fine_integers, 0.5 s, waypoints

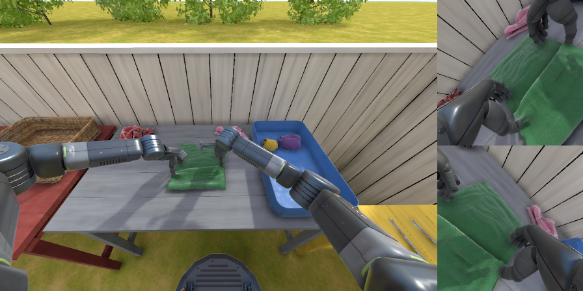R 556 -3 822, -13 -3 -99, 97 20 -14, 56, tips 15 11 125, 21 82 125, 4 82 125, -13 83 121, -27 85 109. L 509 197 823, -13 3 -99, -97 21 14, 56, tips 15 -11 125, 21 -82 125, 4 -82 126, -12 -83 121, -27 -85 110. Base. Head 0 43. Camera 95 1 1387, 70 0 -71, 0 -100 0
55556,-342,82223,-19258,-23735,1684,5616,1489,1102,12456,2076,8236,12548,396,8199,12532,-1272,8278,12138,-2712,8474,10941,50855,19726,82328,19171,-23767,-1662,5573,1497,-1131,12473,2056,-8175,12527,388,-8233,12551,-1231,-8283,12147,-2713,-8494,10954,0,0,0,-4,7496

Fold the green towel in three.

59069,-401,83282,-19264,-23734,1700,3993,1499,1972,12409,2074,7576,12549,398,7590,12535,-1271,7669,12140,-2706,7753,10946,55809,19828,83787,19179,-23763,-1673,4130,1509,-2165,12375,2052,-7332,12480,389,-7574,12554,-1230,-7625,12150,-2708,-7838,10958,0,-15,0,-2,7496
